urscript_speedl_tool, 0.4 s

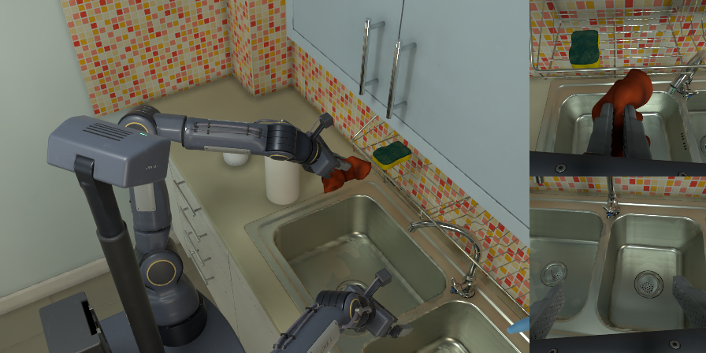R 220 1063 703, 55 71 44, 63 0 -78, 109. L 157 942 1050, 69 63 35, 38 9 -92, 9. Base. Camera 1339, -3 68 73, 100 4 0

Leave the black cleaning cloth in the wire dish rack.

speedl(in_tool([0.000, 0.002, -0.001, 0.01, 0.02, -0.01]), a=5) # right
rq_move(2) # right
speedl(in_tool([0.034, 0.100, 0.023, 0.02, 0.24, -0.22]), a=5) # left
rq_move(243) # left
set_base([0.000, 0.000, 0.000])
